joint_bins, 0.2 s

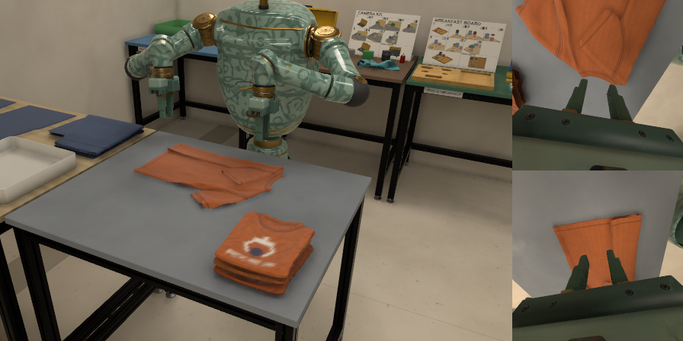R joints 69 36 -51 112 120 -137 22, 492 -162 155, 14 11 -98, -99 -1 -14, 31. L joints 79 38 -62 107 124 -137 24, 498 189 153, 9 3 -100, -100 -1 -9, 35. Torso joints 281. Base. Camera 1673 699 686, -81 -36 -45, -42 91 3

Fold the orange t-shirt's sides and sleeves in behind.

146 115 122 94 140 117 123 73 138 112 129 96 134 121 118 81 128 128 128 128
